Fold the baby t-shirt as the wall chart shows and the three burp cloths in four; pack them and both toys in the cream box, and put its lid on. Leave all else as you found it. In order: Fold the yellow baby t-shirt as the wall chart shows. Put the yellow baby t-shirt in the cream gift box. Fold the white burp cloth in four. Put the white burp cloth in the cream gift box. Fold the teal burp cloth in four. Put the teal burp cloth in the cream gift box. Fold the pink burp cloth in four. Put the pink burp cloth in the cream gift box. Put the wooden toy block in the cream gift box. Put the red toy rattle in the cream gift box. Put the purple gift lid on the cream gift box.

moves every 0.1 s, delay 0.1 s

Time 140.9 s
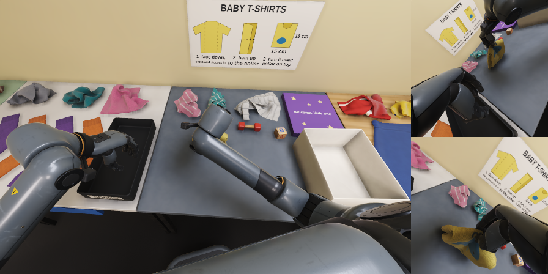C553 R504629360501600507508493599000t516543621i524557624m506557624r487553621e568617280 L439616318501600500454501411036t516480624i526428625m506427625r485427621e388599221 E486553

R502471498496495500500
R503471497497495500500t505525488
R503472496497494500500
R503474496497494500500i499482493
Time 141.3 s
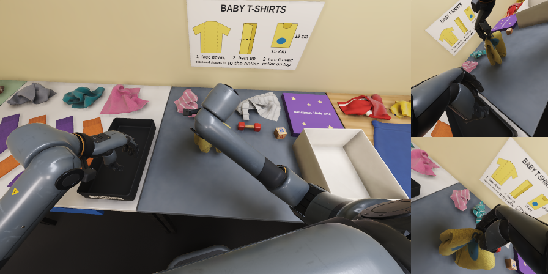C553 R505618359500600503502497600000t516543621i524557624m506557624r487553621e567615284 L439616318501600500454500411036t516480624i526428625m506427625r485427621e388599221 E486553

R503475495497494500500m500491496r500499500
R502478492498492500500t505525487i498481492
R502479488499490500500t505526487
R502480484500489500500m500491496
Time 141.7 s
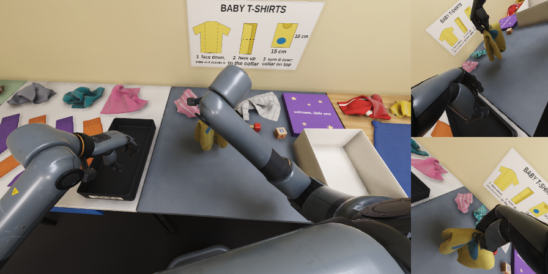C553 R506608356500600500490500600000t516543621i524557625m506556624r487552621e566614287 L439616318501600500454500411036t516480624i526428625m506427625r485427621e388599221 E486553

R502481481500489500500r500499500
R501483478499489500500m500490496
R501484476499490500500
R501486476500491500500
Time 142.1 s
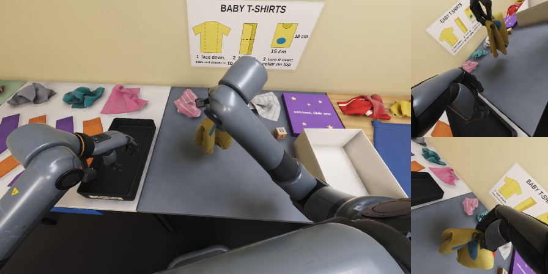C553 R507600347500600500474500597000t516543622i524557625m506556624r487551621e568613287 L439616318501600500454501411036t516480624i526428625m506427625r485427621e388599221 E486553

R501488478500492500500
R500492482499494500500e503500499
R500495488499496500500
R500498494
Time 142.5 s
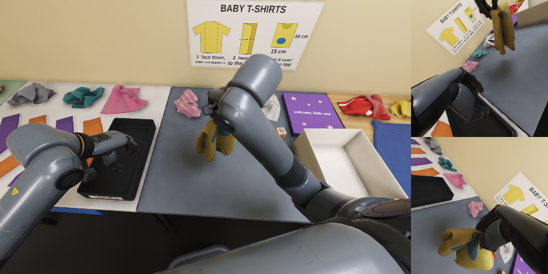C553 R507596339500600500464500593000t516543622i524557625m506556624r487551621e569614286 L439616318501600500454501411036t516480624i526428625m506427625r485427621e388599221 E486553

R500499498500499500500
hold
hold
hold
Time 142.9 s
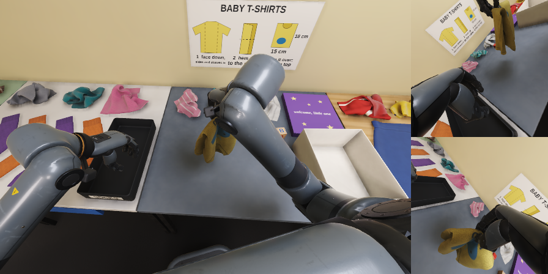C553 R507595337500600500463500593000t516543622i524557625m506556624r487551621e569614286 L439616318501600500454501411036t516480624i526428625m506427625r485427621e388599221 E486553

hold
hold
hold
hold
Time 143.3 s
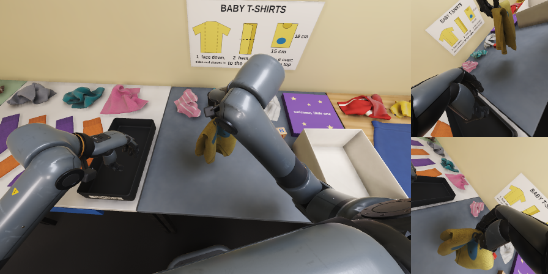C553 R507595338500600500463500593000t516543622i524557625m506556624r487551621e569614286 L439616318501600500454500411036t516480624i526428625m506427625r485427621e388599221 E486553

hold
hold
Rt505527486
hold
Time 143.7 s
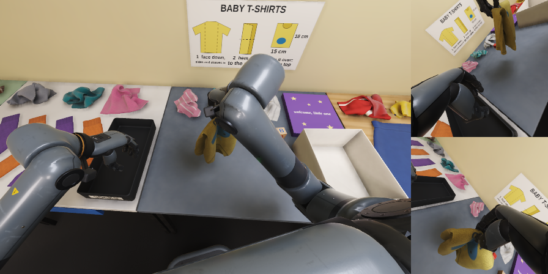C553 R507595338500600500463500593000t516543622i524557625m506556624r487551621e569614286 L439616318501600500454501411036t516480624i526428625m506427625r485427621e388599221 E486553

hold
hold
hold
hold
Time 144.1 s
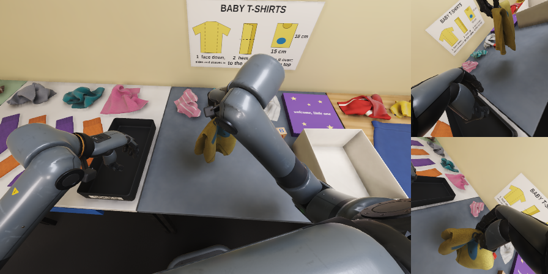C553 R507595338500600500463500593000t516543622i524557625m506556624r487551621e569614286 L439616318501600500454501411036t516480624i526428625m506427625r485427621e388599221 E486553

hold
hold
B500500496
B500500487
B500500473
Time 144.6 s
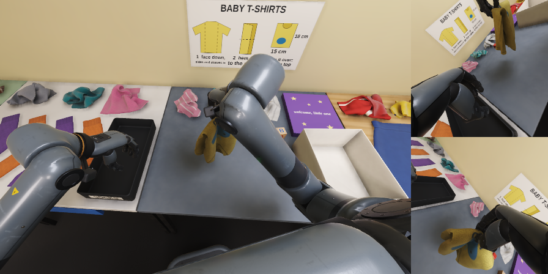C553 R507595338500600500463500593000t516543622i524557625m506556624r487551621e569614286 L439616318501600500454501411036t516480624i526428625m506427625r485427621e388599221 E486553

R502500500 B500500459
L502500501 B500500448
B500500439
B500500432
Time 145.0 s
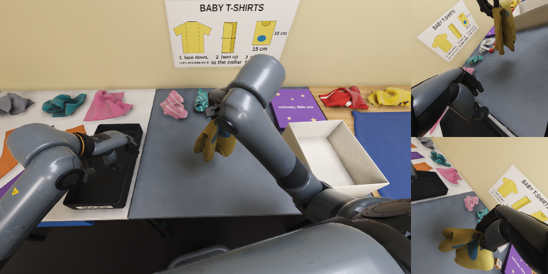C553 R508595338500600500463501593000t516543622i524557625m506556624r487551621e569614286 L439616318501600500454501411036t516480624i526428625m506427625r485427621e388599221 E486553

R501499500 B500500426
B500500423
R501500500 L501500500 B500500423
B500500425
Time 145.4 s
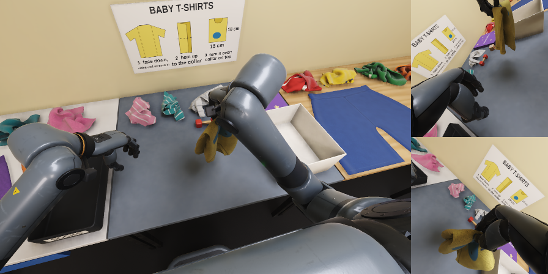C553 R508595338500600500463501593000t516543622i524557625m506556624r487551621e569614286 L439616318501600500454501411036t516480624i526428625m506427625r485427621e388599222 E486553

B500500429
B500500435
B500500443
B500500454
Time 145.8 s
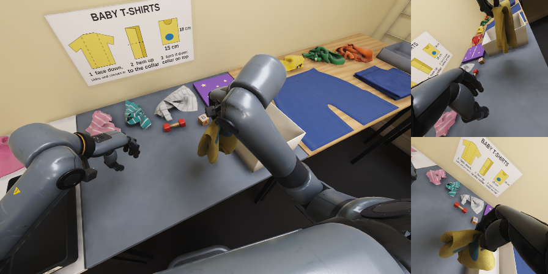C553 R508595338500600500463500593000t516543622i524557625m506556624r487551621e569614286 L439616318500600500454500411036t516480624i526428625m506427625r485427621e388599222 E486553

B500500466
R498500500 L499499499 B500500479
hold
R498499499 L498500499
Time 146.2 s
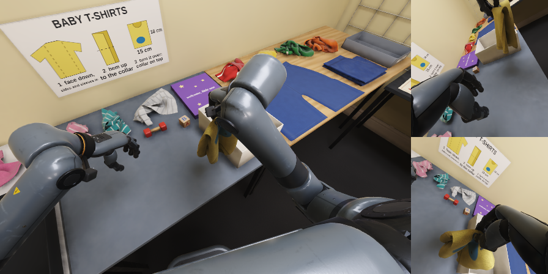C553 R508596338500600499463500593000t516543622i524557625m506556624r487551621e569614286 L439616318500600500454500411036t516480624i526428625m506427625r485427621e388599222 E486553

hold
hold
hold
hold
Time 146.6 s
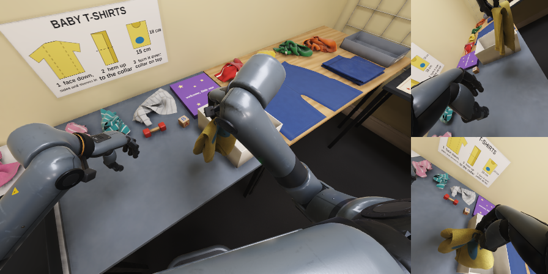C553 R508595338500600500463500593000t516543622i524557625m506556624r487551621e569614286 L439616318501600500454501411036t516480624i526428625m506427625r485427621e388599221 E486553

hold
hold
E503500
E509500
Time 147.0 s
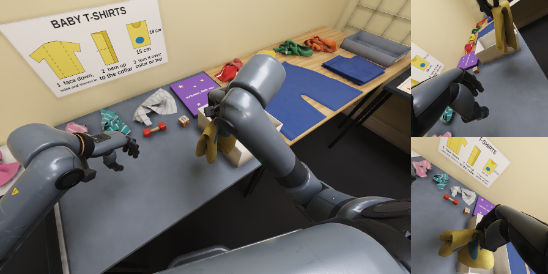C553 R508595338500600500463500593000t516543622i524557625m506556624r487551621e569614286 L439616318501600500454500411036t516480624i526428625m506427625r485427621e388599221 E486553

E513500
hold
hold
hold
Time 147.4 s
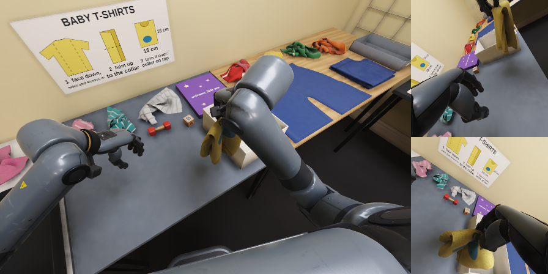C553 R512595337500600500466500594000t516543622i524557625m506556624r487551621e571614283 L442616320501600500450500413036t516480624i526428625m506427625r485427621e388599226 E488553

hold
hold
hold
hold
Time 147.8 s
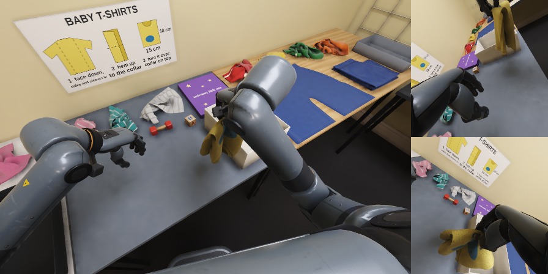C553 R513595337500600500467500594000t516543622i524557625m506556624r487551621e572614283 L443616321501600500450501414036t516480624i526428625m506427625r485427621e388599227 E489553

hold
hold
hold
hold
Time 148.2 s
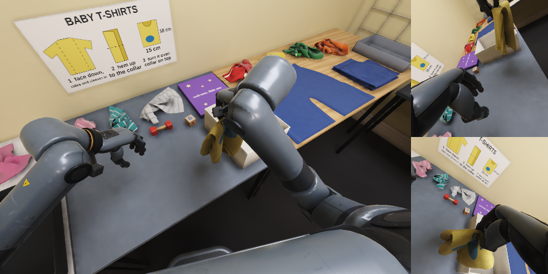C553 R513595337500600500467500594000t516543622i524557625m506556624r487551621e572614283 L443616321501600500450501414036t516480624i526428625m506427625r485427621e388599227 E489553

hold
hold
hold
hold
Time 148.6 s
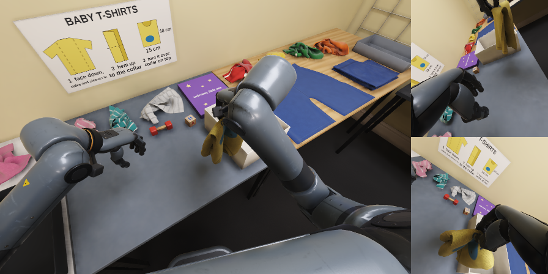C553 R513595337500600500467500594000t516543622i524557625m506556624r487551621e572614283 L443616321501600500450501414036t516480624i526428625m506427625r485427621e388599227 E489553

hold
hold
hold
hold
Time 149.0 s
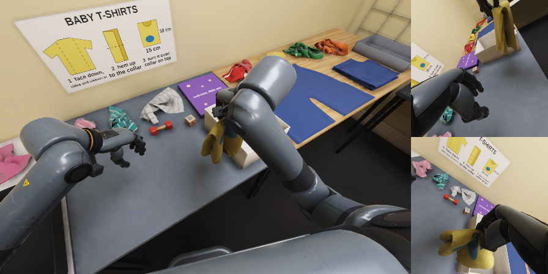C553 R513595337500600500467500594000t516543622i524557625m506556624r487551621e572614283 L443616321501600500450501414036t516480624i526428625m506427625r485427621e388599227 E489553

R500499500 L500499500
R500494500e500494500 L500494500e500494500
R500486500e500486500 L500486500e500486500
R500478500e499480501 L500479500e500480500
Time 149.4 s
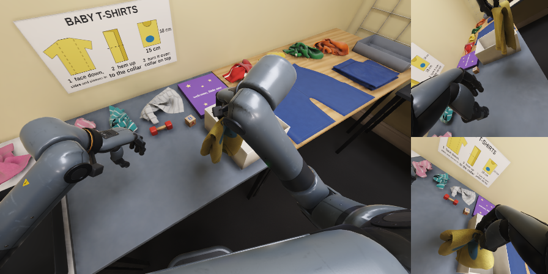C553 R513595337500600499467501594000t516543622i524557625m506556624r487551621e571614283 L443616321501600500450500414036t516480624i526428625m506427625r485427621e388599227 E489553

R500475499e498478503 L500475499e499478501
R500475499e498478503 L500474499e499478502
R500478500e500479501 L500478500e500479501
R500485500e503481495 L500486500e501481498
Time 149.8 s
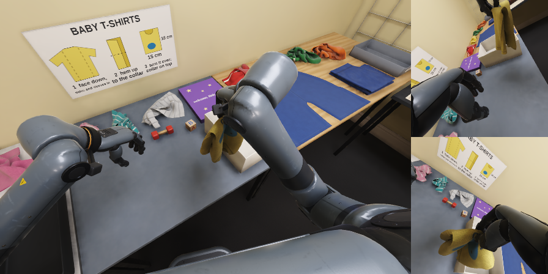C553 R513594337500600500467500594000t516543622i524557625m506556624r487551621e571613284 L443614321501600500450501414036t516480624i526428625m506427625r485427621e387598227 E489553

Re503489494 L501494500e501489497
hold
L500500500
R500499501
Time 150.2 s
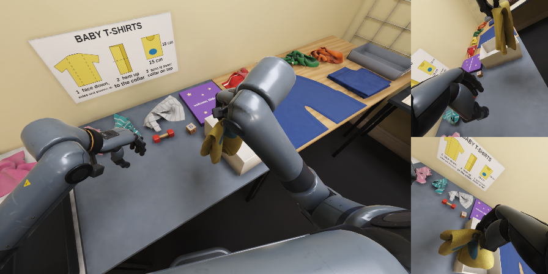C553 R512596337500600499467501594000t516543622i524557625m506556624r487551621e572614283 L443616321501600500450500414036t516480624i526428625m506427625r485427621e388599227 E489553

hold
hold
hold
hold
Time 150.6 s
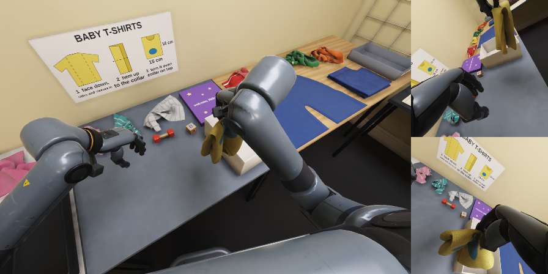C553 R513595337500600499467501594000t516543622i524557625m506556624r487551621e572614283 L443616321501600500450500414036t516480624i526428625m506427625r485427621e388599227 E489553

hold
R504500501
R508501502499499500500
R514502504498498499500
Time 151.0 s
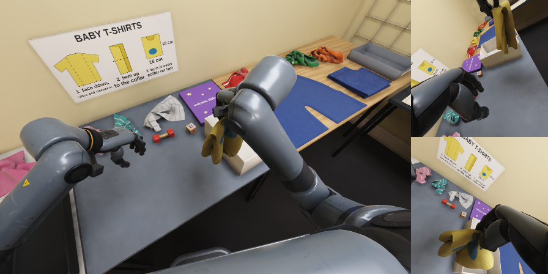C553 R513595337500600500467500594000t516543622i524557625m506556624r487551621e572614282 L443616321501600500450501414036t516480624i526428625m506427625r485427621e388599227 E489553

R519503505498497499500
R523504506498497499500
R525505505497497499500
R526506505497497499500
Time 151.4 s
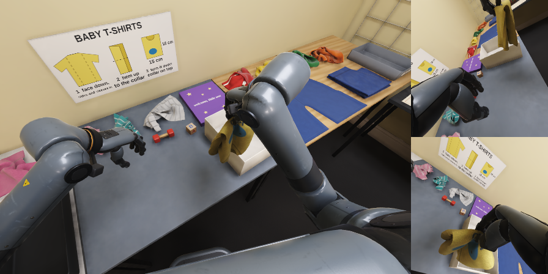C553 R521597339501600497464504593000t516543622i524557625m506556624r487551621e575614280 L443616321501600500450501414036t516480624i526428625m506427625r485427621e388599227 E489553

R526505505497496499500
R526505504497496498500
R526506503498497498500
R527507503498497498500e517496490
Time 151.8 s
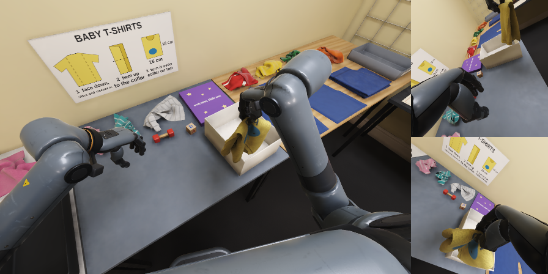C553 R532599341503600492458508591000t516543622i524557625m506556624r487551621e579614276 L443616321501600500450501414036t516480624i526428625m506427625r485427621e388599227 E489553

R528506502497497499500e525491490
R529506500497497499500e532487489
R530506498497497498500e535483486
R530506498497497498500e535480484
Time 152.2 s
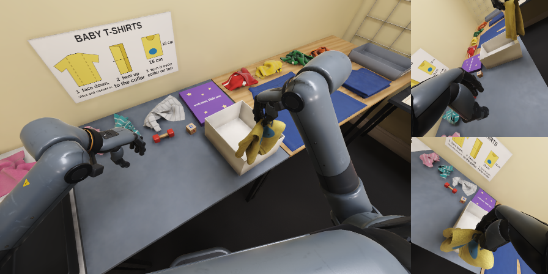C553 R544602342506599489455513588000t516543622i524557625m506556624r487551621e589611271 L443616321501600500450501414036t516480624i526428625m506427625r485427621e388599227 E489553

R529506498497496499500e532480483
R526508498497496499500e521487485
R522509498497497498500
R518512500497497498500
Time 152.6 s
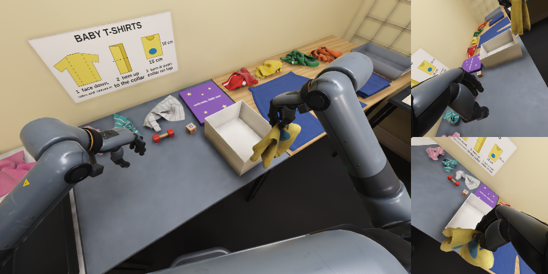C553 R557605341509598485450518585000t516543622i524557625m506556624r487551621e601604265 L443616321501600500450501414036t516480624i526428625m506427625r485427621e388599227 E489553

R515516501497497498500
R511522502498497498500
R508527502498498498500
R503526504498499498500
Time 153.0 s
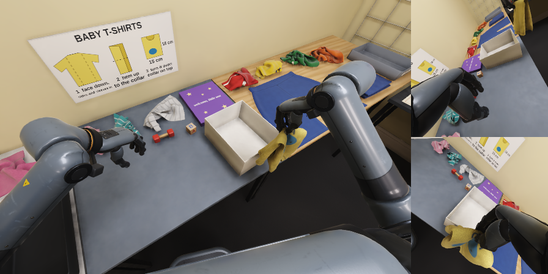C553 R563613341512597481447523582000t516543622i524557625m506556624r487551621e603603260 L443616321501600500450501414036t516480624i526428625m506427625r485427621e388599227 E489553

R498524506497499498500
R492522512497499498500
R488520517498500498500
R487518520498500499500
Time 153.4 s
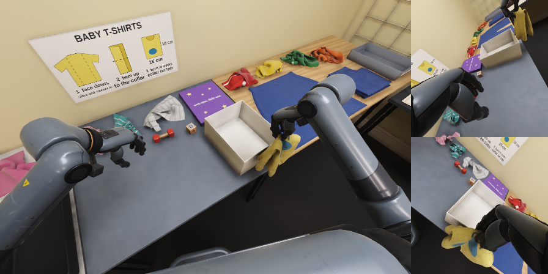C553 R563623344515596477446528580000t516543621i524557625m506556624r487551621e602604261 L443616321501600500450501414036t516480624i526428625m506427625r485427621e388599227 E489553

R488517519498500499500
R488515519498500499500
R488514519499500499500
R488512518499500499500
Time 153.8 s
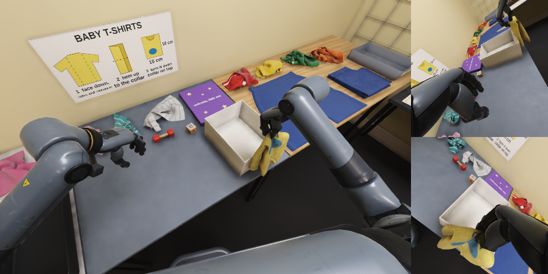C553 R558631352517595474447532579000t516543621i524557625m506556624r487551621e599604270 L443616321500600500450500414036t516480624i526428625m506427625r485427621e388599227 E489553

R489509516499500499500
R492506513499500499500
R494504509
R497502505
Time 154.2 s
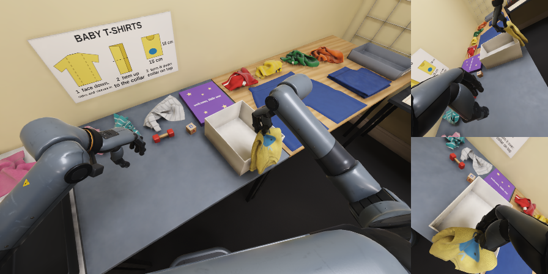C553 R553635359519594472447534578000t516543621i524557625m506556624r487551621e595604277 L443616321501600500450500414036t516480624i526428625m506427625r485427621e388599227 E489553

hold
hold
hold
hold
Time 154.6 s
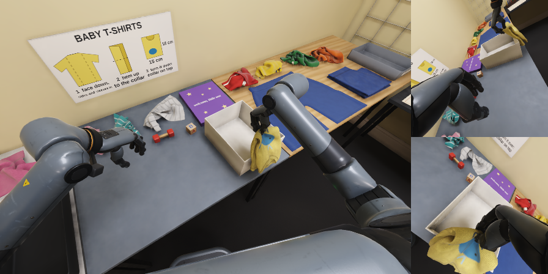C553 R552636360519594472447534578000t516543621i524557625m506556624r487551621e594604278 L443616321501600500450501414036t516480624i526428625m506427625r485427621e388599227 E489553

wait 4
R498501502
R497502504
R495504507
R494506510499500499500
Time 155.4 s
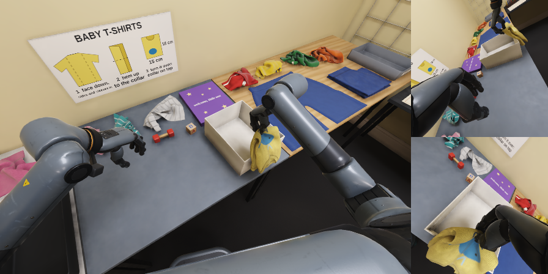C553 R552636361519594472447534578000t516543621i524557625m506556624r487551621e594604279 L443616321501600500450501414036t516480624i526428625m506427625r485427621e388599227 E489553

R492508512
R491508513
R492509512499500499500
R492509512
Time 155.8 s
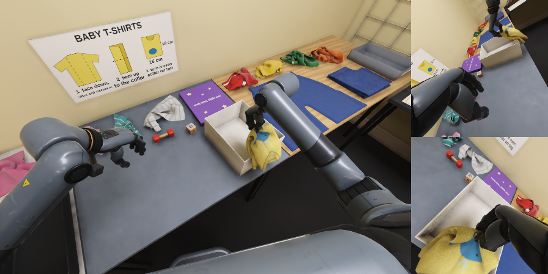C553 R548640367520593470448536577000t516543621i524557625m506556624r487551621e589603285 L443616321501600500450501414036t516480624i526428625m506427625r485427621e388599227 E489553

R492510512
R492511512500501500500
R492511512
R493511512500500500500
